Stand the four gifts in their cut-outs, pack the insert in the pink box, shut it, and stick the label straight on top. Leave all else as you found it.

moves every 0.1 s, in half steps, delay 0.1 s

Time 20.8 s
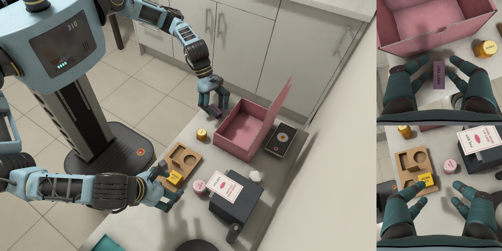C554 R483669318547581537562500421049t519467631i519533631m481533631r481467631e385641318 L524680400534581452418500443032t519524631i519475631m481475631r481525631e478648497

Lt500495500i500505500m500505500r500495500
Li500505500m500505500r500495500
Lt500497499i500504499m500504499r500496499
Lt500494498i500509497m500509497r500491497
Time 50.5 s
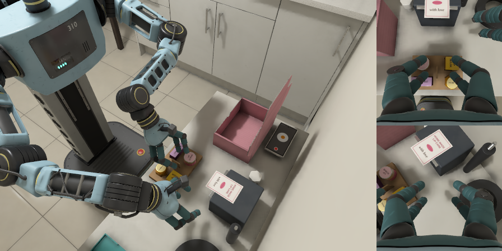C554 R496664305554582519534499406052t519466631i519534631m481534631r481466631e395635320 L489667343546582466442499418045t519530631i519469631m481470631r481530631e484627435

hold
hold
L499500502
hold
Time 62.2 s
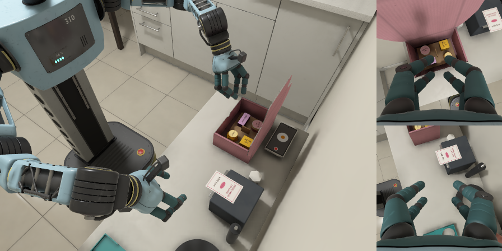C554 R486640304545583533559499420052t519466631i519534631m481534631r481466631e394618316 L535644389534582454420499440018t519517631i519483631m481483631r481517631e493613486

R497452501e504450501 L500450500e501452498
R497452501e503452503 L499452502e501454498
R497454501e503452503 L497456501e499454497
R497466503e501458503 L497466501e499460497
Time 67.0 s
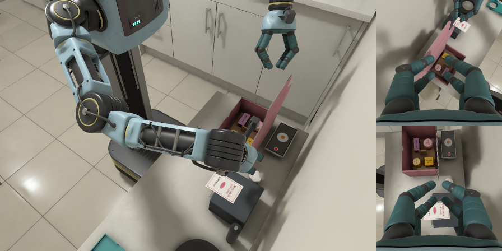C554 R533645329534584543579500439006t519488631i519511631m481510631r481490632e448613341 L557612377493582444401500513018t519517631i519483631m481483631r481517631e553596482

R497500501t500505500i500494500m500494500r500506500 L516468397498534499500
Rt500505500i500494500m500495500 L517488423498524499500
Rt500505500 L512506451498514499500
Rt500504498i500494497m500493497r500507497 L507516477
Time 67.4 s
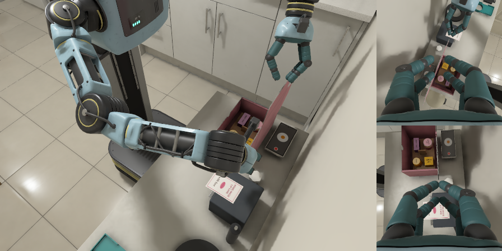C554 R533645329534584543579500439000t519493632i519506632m481507632r481493632e448613341 L558610365485582445403499526018t519517631i519483631m481483631r481517631e548591465

Rt500504498i500493497m500492497r500508497 L505514493
Rt500504498
L501504503
Rr500507497
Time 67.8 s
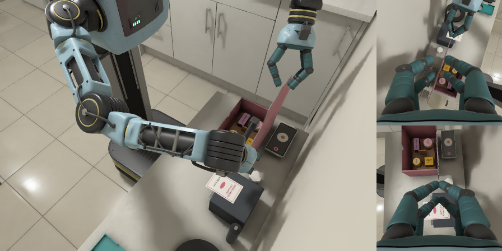C554 R533645329534584543579500439000t519493631i519506632m481506632r481494632e448613341 L559612363485582445404500526018t519517631i519483631m481483631r481517631e547591464

Rm500493497
Rt500503499
Rm500494497r500506497
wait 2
R499498504i500495497 L500500506
hold
Rt500503498
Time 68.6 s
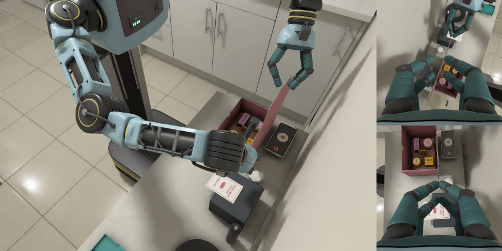C554 R533645329534584543579500439000t519493631i519506631m481506632r481494632e448613341 L559612364485582445403500526018t519517631i519483631m481483631r481517631e547592464

R499498504m500495497r500505497
R499498504
Rt500502499i500495498
hold
Lt500495500i500506500m500504500r500496500
Ri500496498
Lt500495500i500506500m500504500r500496500
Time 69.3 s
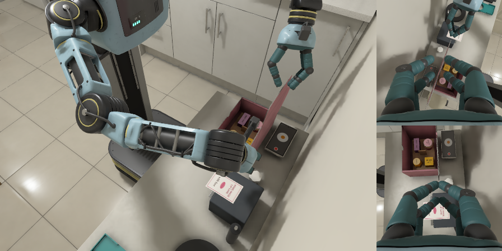C554 R533645329534584543579500439000t519493631i519506631m481506631r481494631e448613341 L559612364485582445404500526013t519515631i519485631m481485631r481515631e547592464

Rm500496498r500504498 Lt500495500i500506500m500504500r500496500
Lt500495500i500506500m500504500r500496500
Rt500502499 Lt500495500i500506500m500504500r500496500
Lt500495500m500504500r500496500
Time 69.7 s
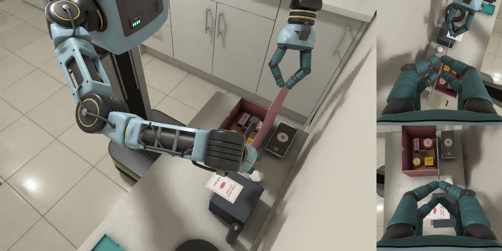C554 R533645329534584543579500439000t519493631i519506631m481506631r481494631e448613341 L559612364485582445404500526000t519509631i519492631m481489631r481511631e547592464

Lm500504500r500496500
L499506504m500504500r500496500
L499522504t500497499i500505498m500502500r500498500
L493534508499500497500t500495498i500508497m500505498r500496498
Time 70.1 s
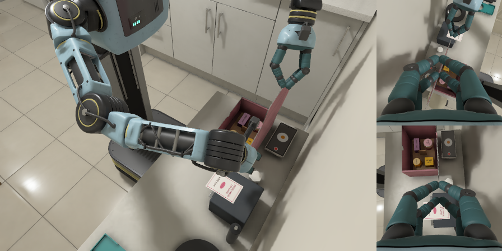C554 R533645329534584543579500439000t519493631i519506631m481506631r481494631e448613341 L559613364485582445404500526000t519506632i519493632m481493631r481507631e548592465

Rt500502499r500504498 L484536513494502493500r500495498
L475532520492500488500t500495498i500508497
L466528528489500485500r500496498
L460532532488500480500
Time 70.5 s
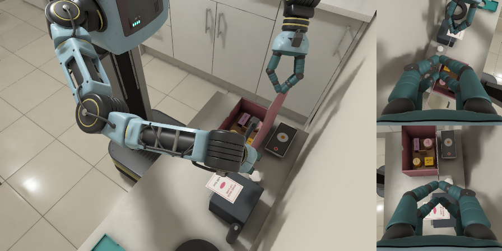C554 R533645329534584543579500439000t519493630i519506631m481506631r481494631e448613341 L557618365488581442404505526000t519506632i519494632m481495630r481507631e550597471

L458542531486500480500i500507497m500502500
Rm500497498 L461552530485500477500t500496498m500499501r500494498
L466564528485500477500r500493497
Rr500503498 L472562522482502476500
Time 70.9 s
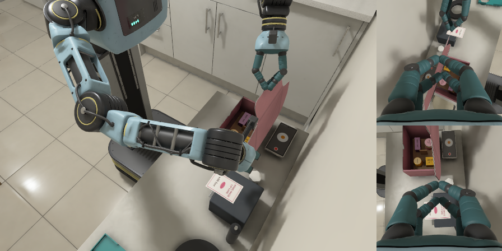C554 R533645329534584543579500439000t519493630i519506631m481507631r481494631e448613341 L550623370499577436405519525000t519506632i519494632m481498628r481509631e552602481

L475558520482502474500r500496498
Ri500497498 L479556515480502473500m500499500r500498499
L487560510480500473500t500497498i500506497m500499500r500499499
L497560503480500473500i500505497
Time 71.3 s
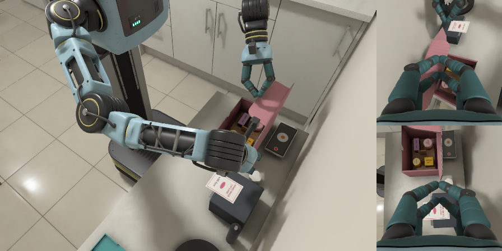C554 R533645329534584543579500439000t519493630i519506630m481507630r481493630e448613341 L547632373509569428409536523000t519506631i519494632m481495629r481507630e552608488

L505558498480500473500r500499499
L508552497482502474500m500500499
L508548495483500476500
L498542510492502488500
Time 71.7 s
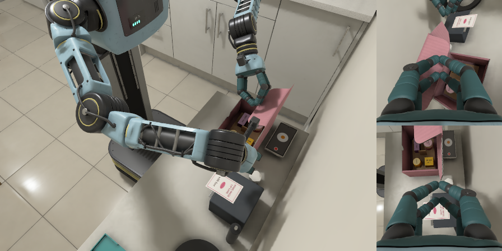C554 R533645329534584543579500439000t519493630i519506630m481506630r481493630e448613341 L548642372518558421416551518000t519506631i519494631m481494629r481508630e551615491

L486538537503504503500t500497499m500501500r500498499
L495528562515508517500i500504497
L528514582525512525500t500498498r500497499
L562498588530518529500
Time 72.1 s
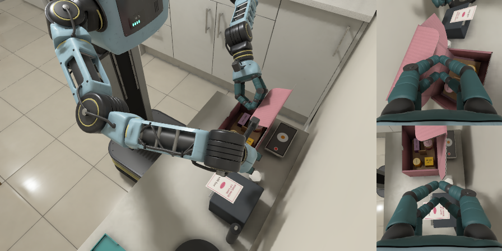C554 R533645329534584543579500439000t519493630i519506630m481506630r481493630e448613341 L547648378516560422416550521000t519506631i519493631m481493629r481507630e551614498

L582488592532520529500m500502499
L589482592531522531500t500498499
L587482591531522531500
L588482590530522533500
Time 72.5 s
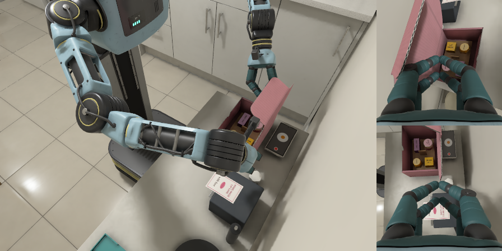C554 R533645329534584543579500439000t519493630i519506630m481506630r481493630e448613341 L560648393498575433413531538000t519507630i519494630m481493629r481507630e553606506

L590482588531522531500t500501501i500499501m500499502r500499502
L594482573527522530500m500500502
L599484544523518524500m500501501r500498501
L589488515517514517500t500502500i500499500m500500499r500498499
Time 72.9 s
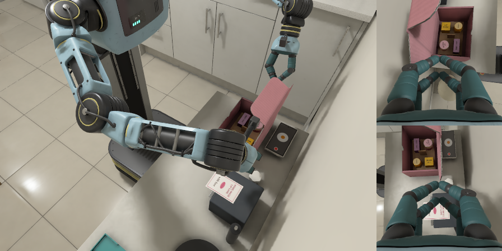C554 R533645329534584543579500439000t519493630i519506630m481506630r481493630e448613341 L576646407477583448414508551000t519508631i519492631m481492631r481507632e554603502

L571492493509508510500t500498498i500505497m500506497r500493496
L546494486t500494497i500511495m500511495r500488494
Lt500492496i500512494m500512494r500487493
L507494494t500496498i500506497m500507496r500492496
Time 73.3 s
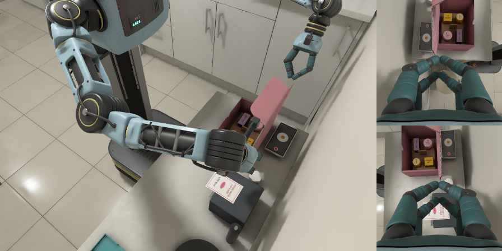C554 R534645329534584543579500439000t519493630i519506630m481506630r481493630e448613341 L587646406470584454417500555000t519507630i519495630m481493630r481505631e554601490

Lt500499500i500501500m500502499r500497499
Li500501499m500502499
Lt500499500
hold
Lr500497498
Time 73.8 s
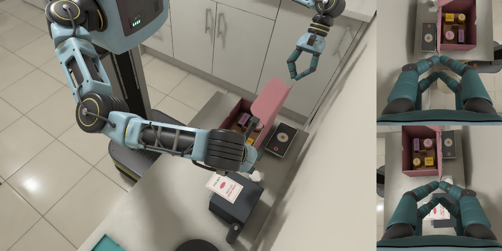C554 R533645329534584543579500439000t519493630i519506630m481506630r481493630e448613341 L588645405470584454417500555000t519507630i519494630m481493630r481506631e554601489

hold
L497498501i500503499
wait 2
Lt500505500i500496500
L497498501t500507501i500495501r500496499
Lt500510503i500494502m500504499
Lt500510503i500494502
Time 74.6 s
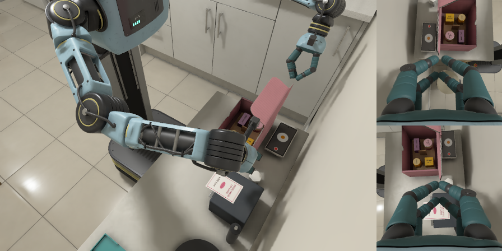C554 R533645329534584543579500439000t519493630i519506630m481506630r481493630e448613341 L588645405470584454417500555008t519514632i519490631m481493630r481506631e554601489

Lt500510502i500494502r500496498
Lt500510502i500494502r500495498
Lt500510502i500494502
Lt500510501i500494501
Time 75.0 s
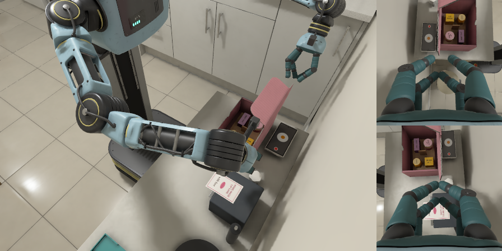C554 R533645329534584543579500439000t519493630i519506630m481506630r481493630e448613341 L588645405470584454417500555028t519527635i519483633m481493631r481506631e554601489

Lt500510500i500494501
Lt500510500i500494501
Lt500510500i500494501
Lt500510500i500494501
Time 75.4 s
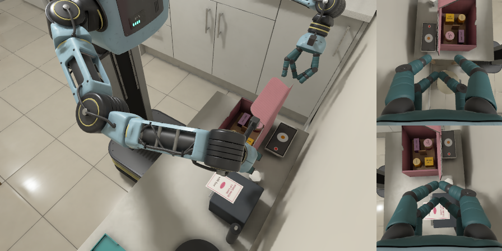C554 R533645329534584543579500439000t519493630i519506630m481506630r481493630e448613341 L588645405470584454417500555047t519539635i519476634m481493631r481505631e554601489

Lt500510499i500494501
Lt500510499i500494501
Rt500494499i500505500m500496499r500504499 Lt500510498i500494500
Rt500492501m500495499r500505499 Lt500509498i500494500
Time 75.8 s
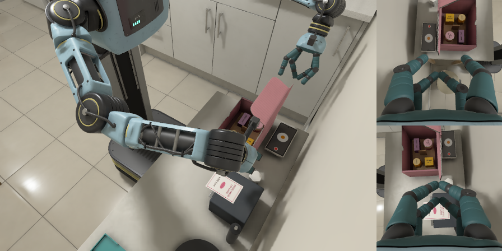C554 R533645329534584543579500439000t519492630i519507630m481506630r481493630e448613341 L588645405470584454417500555066t519552634i519470635m481493631r481505631e554601489

Rt500489503i500507502 Lt500508498i500494500
Rt500489503i500507502m500494498r500506498 Lt500505499i500494500
Rt500489502i500507502 Lt500504499i500494500
Rt500490502i500507502m500494498r500506498 Lt500503500i500494500
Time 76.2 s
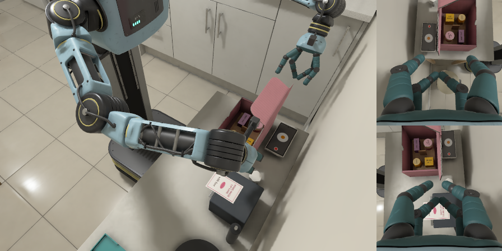C554 R533645329534584543579500439020t519478633i519514632m481506631r481494631e448613341 L588645405470584454417500555081t519560632i519463635m481493631r481505631e554601489

Rt500490501i500506501r500507498 Lt500503500i500494500
Rt500490501i500506501 Lt500503500i500494500
Rt500490500i500506501 Lt500504499i500494499
Rt500490500i500506501m500493497 Li500494499
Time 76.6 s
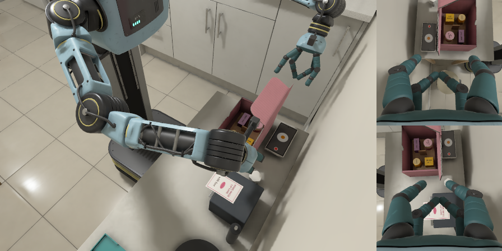C554 R533645329534584543579500439040t519465634i519521633m481506631r481494631e448613341 L588645405470584454417500555092t519564632i519456635m481493631r481505631e554601489

Rt500490500i500506501 Li500494499
Rt500490499i500506500 Li500494499
Rt500490499i500506500 Li500494499
Rt500490498i500506500 Li500494499
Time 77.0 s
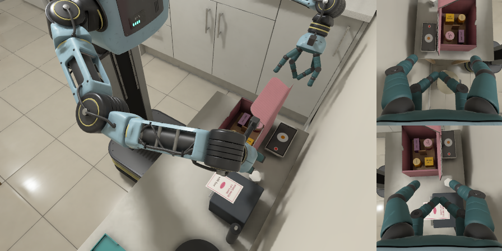C554 R533645329534584543579500439059t519453634i519528634m481506631r481494632e448613341 L588645405470584454417500555100t519566631i519449634m481493631r481505631e554601489

R499498504t500492499i500506500 L496498499i500494499
R508498514500498500500t500494499i500506500 L489498489i500495499
R518498524i500506500 L483498476i500495499
R528500532t500497500i500506500 L477500465502498501500
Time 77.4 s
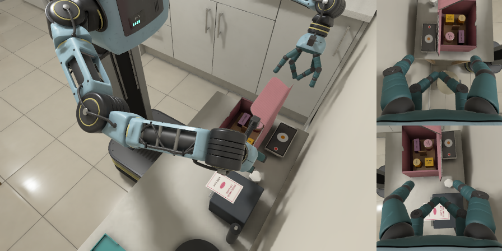C554 R535645331533584543580500439075t519444632i519536634m481506631r481494632e449613341 L586645403470584454417500555107t519566631i519443633m481493631r481505631e554601488

R531500538500498500500t500497500i500506500 L476500463i500497499
R527498536t500497500i500506500 L475500465i500497499
R519498535t500497500i500506500 L475498471
R507498533t500497499i500506499 L470498482
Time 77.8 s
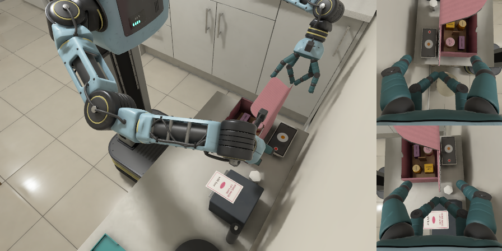C554 R540645336533584544580500440085t519440632i519542634m481506631r481494632e452613343 L583645398470584455416499555110t519566631i519440632m481493631r481505631e553601484

R494498532t500496499i500506499 L466496493i500499500
R485496533i500506499 L464498503
R480496535500500500500i500506499r500507497 L463496507
R479496539t500498500m500497500 L457496507i500499500m500502499
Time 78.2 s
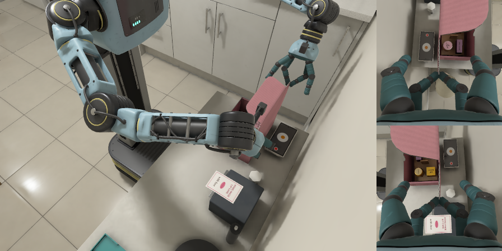C554 R538645341533584543580500440095t519437631i519548633m481504630r481495631e450616343 L578645397471584455416500554111t519566631i519439632m481493630r481505631e554601488

R479498543t500498500i500504500m500498500r500504499 L453496505
R481498544t500498500m500497499 L451498500i500499500r500497499
R486500548i500502500 L452498497i500499500
R492498548i500503500r500502499 L452498490i500499500r500498499
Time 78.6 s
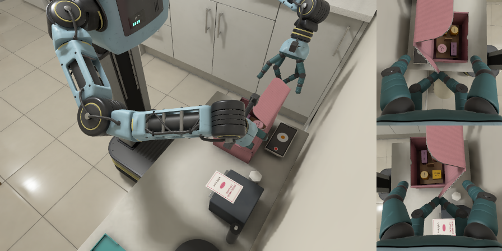C554 R536644348533584543580500440102t519434631i519552633m481504631r481496631e446619342 L571644398471584455416500554112t519566631i519438632m481494630r481504630e554602492

R497498548 L454498485i500499500m500501500
R505498547i500503500m500498499e505502504 L457498479
R512498547i500503500r500503499 L461498474i500499500
R514500546i500501500m500497499r500505498 L461500472
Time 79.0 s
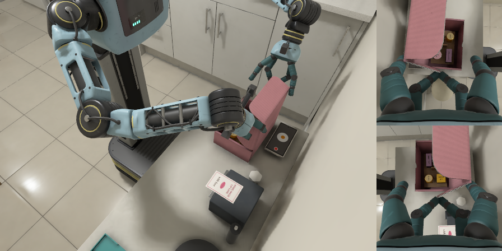C554 R536644355533584543580500439108t519434631i519559632m481505631r481494632e445620343 L564644395470584455416500554112t519566631i519434631m481493631r481505631e554602492

R512502541r500503499 L466502472i500502501
R509502538i500499501 L469502475
R506504534i500498501 L473504481i500499500
R503502525 L479502488
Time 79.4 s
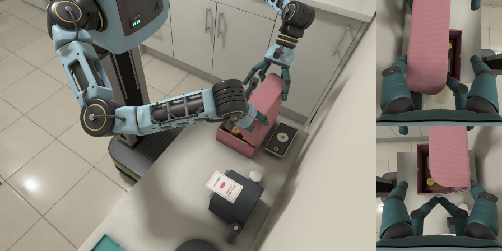C554 R538645361533584543580500440109t519434631i519560632m481505631r481492633e447621344 L559645390470584455416500554112t519566631i519435631m481492631r481505631e554603489

Ri500499501r500505498 Li500498499
hold
Ri500501500
Ri500503499
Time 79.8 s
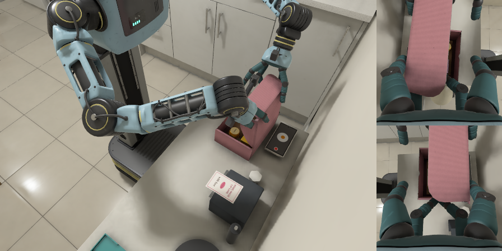C554 R539645363533584543580500440109t519434631i519559633m481505631r481492633e447621344 L557645389470584455416500555112t519566631i519433630m481492631r481505631e554603488

Ri500504499 Li500501500
hold
Ri500503499
R498500499i500503499
Li500501501
hold
Ri500502500 Li500502501
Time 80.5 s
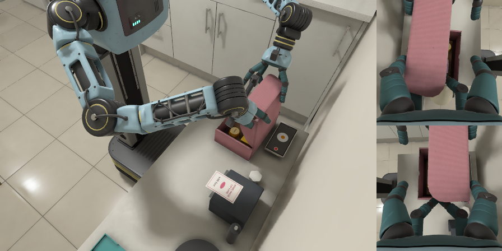C554 R539645363533584543580500440112t519434631i519566631m481505631r481492633e447621344 L557645389470584455416500555112t519566631i519434631m481492631r481505631e553603488

Li500502501
Ri500501500
hold
R494502504 L494502504500502500500
R487506510500502500500 L488510508500504500500
R481510516500504500500 L480516512500506500500
R478514519500506500500 L477520515500508500500
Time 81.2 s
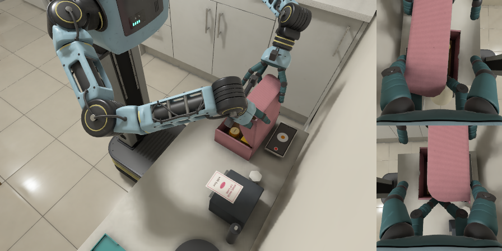C554 R537646364533584543579500439112t519434631i519566631m481505631r481492633e446622344 L556646390470584455417500556112t519566631i519434631m481492631r481505631e554604490

R478516519500506500500 L475524516i500501500
R478518519 L475526516i500501500
R478520517 L475530516i500502501
R478524517500502500500 L474536518
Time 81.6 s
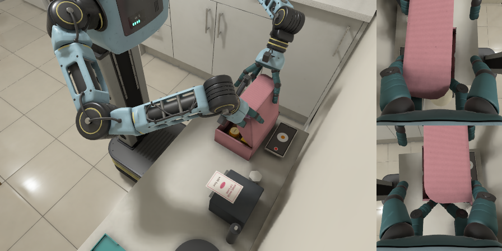C554 R534650367534584542578500437112t519434631i519566631m481505631r481492633e442625344 L552651393469584455418500558112t519566631i519433630m481492631r481505631e553605493

R476528517 L476542523500502500500
R476536517 L483544528
R473540513 L491542535
R472542511 L502536544
